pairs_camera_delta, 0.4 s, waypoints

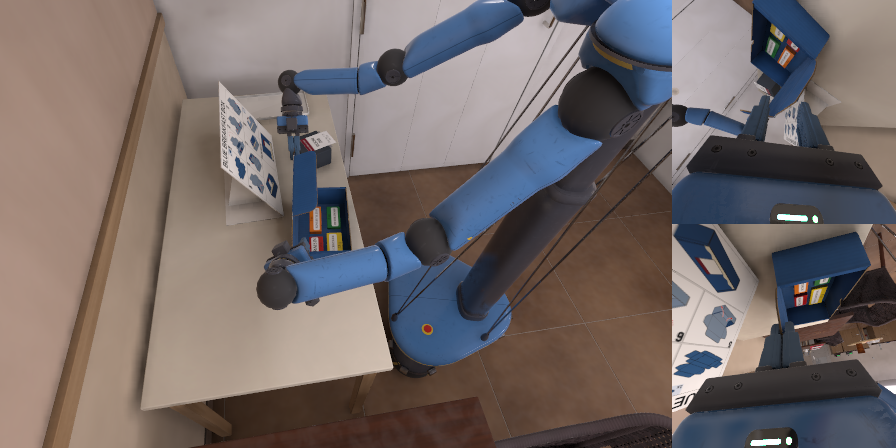R -130 -215 1170, 5 99 16, 100 -5 3, 6. L -98 59 903, 6 -27 96, -89 43 18, 40. Base. Camera 1002, 3 -59 -80

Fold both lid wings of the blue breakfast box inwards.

R: position x=+0 y=+0 z=+0 grip=-6 | L: position x=-9 y=+7 z=+25 rotation rx=-6.7 ry=-10.2 rz=+22.3 grip=-12 | base forward=+0 left=+0 turn_left=+0.0
